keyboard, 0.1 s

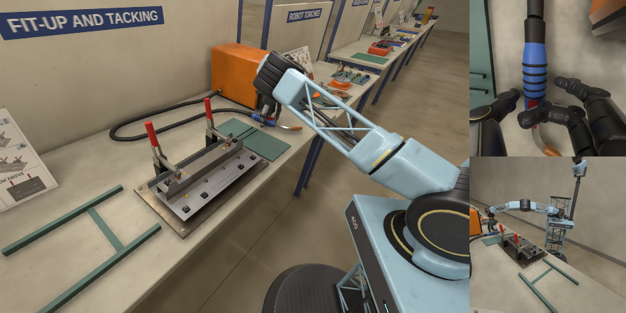R 225 609 1071, 1 100 -1, 60 0 80, 17, tips 0 -65 176, 30 21 178, 0 -25 119, -30 20 178. Base. Camera 1433, 3 64 77, 100 -5 0

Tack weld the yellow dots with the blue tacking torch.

> x17 thumb 0 26 0 index 0 -13 -4 ring 0 -15 -5
